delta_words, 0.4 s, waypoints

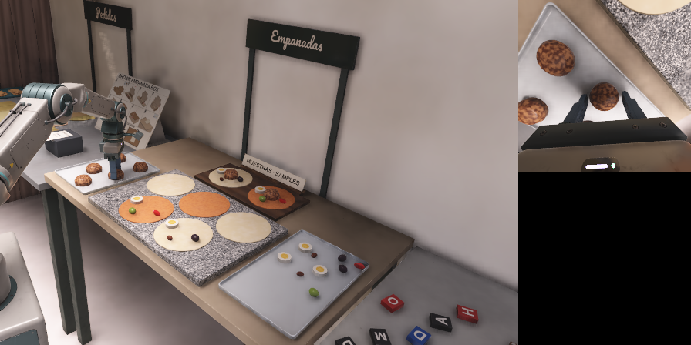R -457 643 1298, 0 100 0, 12 -1 -99, 62. Base. Camera 1489, 4 42 91, 100 -9 0

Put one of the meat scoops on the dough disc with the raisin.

R down 6 tipaway 0 B500500500
